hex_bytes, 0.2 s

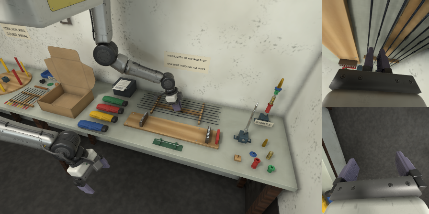R -238 644 356, 40 91 -14, -32 0 -95, 94. L 90 691 801, 33 94 -11, 32 0 95, 14. Base. Camera 742, 0 65 76, 100 1 0

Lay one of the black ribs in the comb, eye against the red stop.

8008008008008008000007FF7FC818800800800DB2800800800
